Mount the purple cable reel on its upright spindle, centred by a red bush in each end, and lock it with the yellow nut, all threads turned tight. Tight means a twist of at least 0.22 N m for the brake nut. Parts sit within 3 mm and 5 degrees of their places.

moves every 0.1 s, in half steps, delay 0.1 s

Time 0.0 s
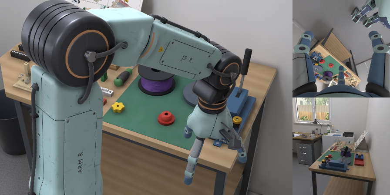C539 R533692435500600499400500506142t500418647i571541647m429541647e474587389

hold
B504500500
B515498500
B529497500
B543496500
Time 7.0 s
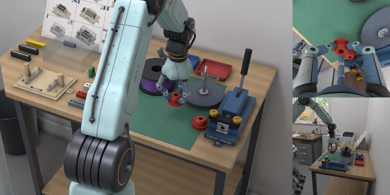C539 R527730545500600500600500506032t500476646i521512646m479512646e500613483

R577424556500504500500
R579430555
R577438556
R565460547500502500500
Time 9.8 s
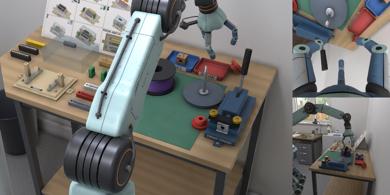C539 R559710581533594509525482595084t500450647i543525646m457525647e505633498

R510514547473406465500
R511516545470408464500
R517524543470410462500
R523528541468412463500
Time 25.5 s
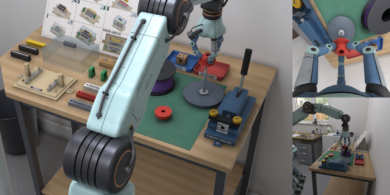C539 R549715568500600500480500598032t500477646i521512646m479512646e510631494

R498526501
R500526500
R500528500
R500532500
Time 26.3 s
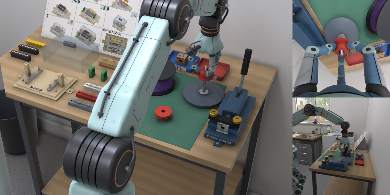C539 R549732568500600500480500598032t500477646i522511646m479512646e512637497

R500568500
R500556500
R500540500
R500520500t500515493i484487491m515489493
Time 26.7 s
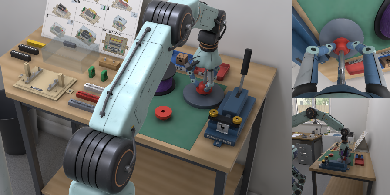C539 R549744568500600500480500598032t500477646i522511646m479512646e513643499

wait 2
Rt500507497i491494496m508494497
Rt500501500i499500500m501500500
Rt500498500i502501500m498501500
R500502500500500500500t500496500i503502500m496502500
Rt500489500i509505500m490505500
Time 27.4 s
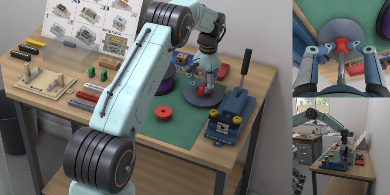C539 R549745568500600500480500598036t500474646i523512646m478513646e513644499

Rt500476500i522514500m477513500
Rt500468500i536522498m464521498
Rt500464500i534521499m465520499
Rt500467501i529517500m470517500
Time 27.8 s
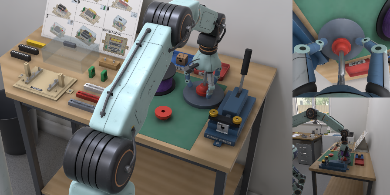C539 R549745568500600500480500598108t500441647i555531646m446531646e513644500

Rt500478500m483510500
Rt500489499m493504500
hold
hold
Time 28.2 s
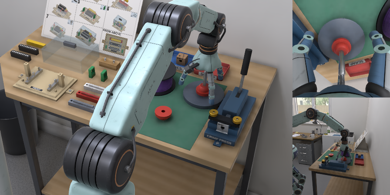C539 R549745568500600500480500598142t500419647i571541646m429541646e513644500

hold
hold
hold
R499488498
R499468498
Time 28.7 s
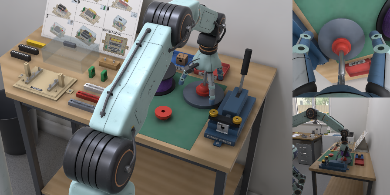C539 R549745568500600500480500598142t500418646i571541646m429541646e513644499

R500442500
R500420500
R492406503
R480400509500498500500
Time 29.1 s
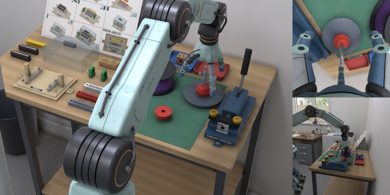C539 R549731568500600500480500598142t500418646i571541646m429541646e511635496

R454410520500496500500
R425438533500494500500
R403470543498494501500
R393498546498494501500
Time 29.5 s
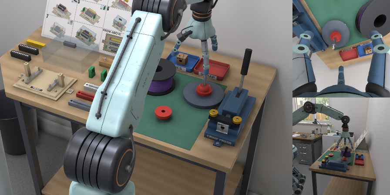C539 R537714573500600500477500597142t500418646i571541646m429541646e503630496

R393520546500494500500
R397534544
R415542536501496502500
R439546526
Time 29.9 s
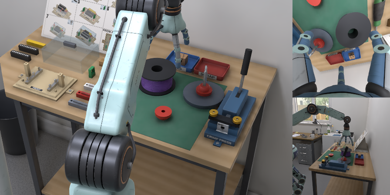C539 R514719583500600500473500596142t500418646i571541646m429541646e494636502

R467534514
R487518505
hold
hold
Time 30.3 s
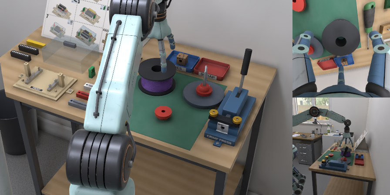C539 R508725586500600500472500596142t500418646i571541646m429541646e492638504

hold
R503520501
R504540501
R504552501
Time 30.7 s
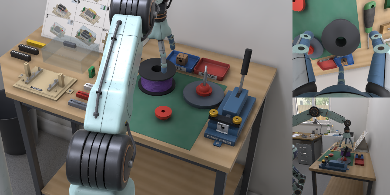C539 R508728586500600500472500596142t500418646i571541646m429541646e492640505

R502552499
R500542500
R500528500
R500514500
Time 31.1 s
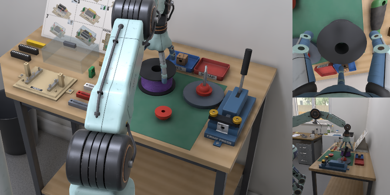C539 R509737586500600500472500596142t500418646i571541646m429541646e493644506

hold
hold
R500500500t500506500i494497500m506497500
Rt500513500i489494500m512494500
Rt500512500i490494500m511494500
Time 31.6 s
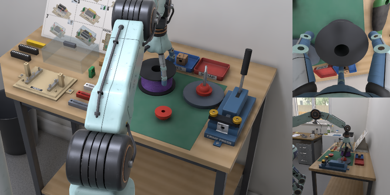C539 R509739586500600500472500596135t500425647i566538647m435538647e493644506

Rt500509500i499500500m510494500
Rt500505502i488493503m511493503
Rt500523504i463479502m535480501
Rt500542501i440466492m556468491
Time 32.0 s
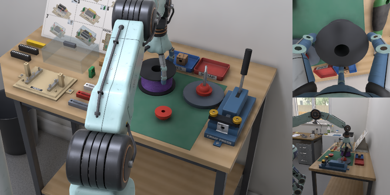C539 R509739586500600500472500596129t500428647i564537647m438535646e493644507

Rt500548497i435463486m563465485
R499496498t500548497i436462486
R501478497
R503456497500498500500i437461486
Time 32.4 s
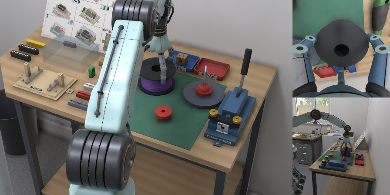C539 R509738586500600499472500596127t500429648i563537647m440535647e493644506

R513426495502496499500
R524404490502492499500
R536402483500490500500
R544410480500490500500
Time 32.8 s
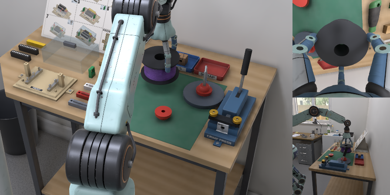C539 R514720584500600500467500595127t500429648i564537647m440535647e494635502

R552416478500488500500
R557420474500488500500
R564426471500488500500
R568434470500488500500
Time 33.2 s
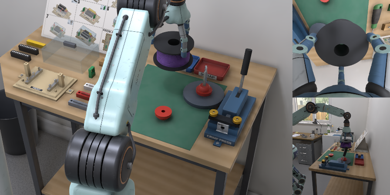C539 R526704578500600501459499591127t500429648i564536647m441535647e499628496

R574440468499488498500
R577452467497488499500
R577480467500488500500
R575510467500490500500
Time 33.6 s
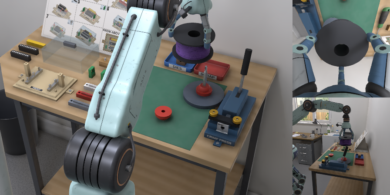C539 R542695571499600500451500587127t500429648i564536647m441535647e506627493

R550530478499492498500i436461486m560465485
R521540488
R503526497500498500500
R499508498
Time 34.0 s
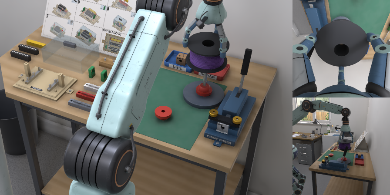C539 R549703568500600500447500585127t500428648i564536647m440534647e510628492

hold
hold
R501516502
R501540502
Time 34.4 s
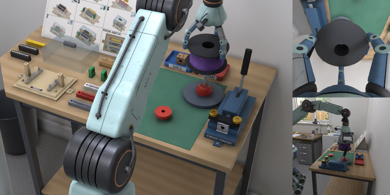C539 R549704568500600500447500585127t500428648i564536647m440534647e510628492

R500560500
R500566500
R500570500
R499568498
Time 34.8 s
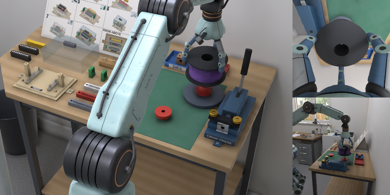C539 R549719569500600500447500585127t500428648i564536647m441534647e511633495

R499550498
R497534499
R498524501
R500522500
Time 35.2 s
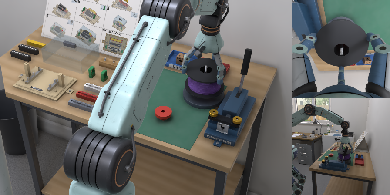C539 R549729569500600500447500585127t500428648i564536647m441534647e512636496

R500510500i437460486
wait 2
R499500498t501536500i450469495m546472494
Rt500512502i483489503m516490502
Rt500499500i501501500m499500500
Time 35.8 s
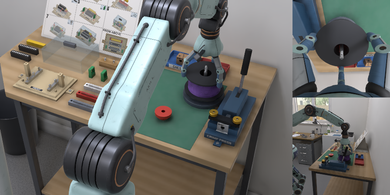C539 R549731569500600500447500585129t500427647i565536647m440535647e512637497

Rt500497500i503502500m498502500
Rt500496500i504502500m497502500
Rt500490499i506503500m491506500
R500500500t500493499i504503500m490506499
Rm494503499
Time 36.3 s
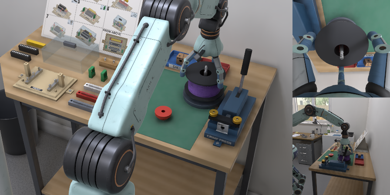C539 R549731568500600500447500585142t500419647i571540646m432540647e512637497

Rm499500500
Rt500501500i499500500
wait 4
R500498500
R500490500
R500482500
